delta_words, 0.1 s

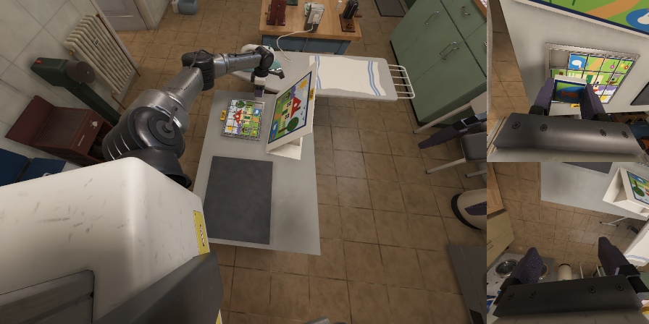R 317 225 73, 0 100 0, -26 0 97, 94. L 86 673 671, -1 99 -10, -20 -10 -97, 45. Base. Head 75 69. Camera 814, 0 93 36, 100 0 0

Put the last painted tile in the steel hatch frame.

R right 0 L right 6 down 3 away 12 ccw 2 close 9 E500500
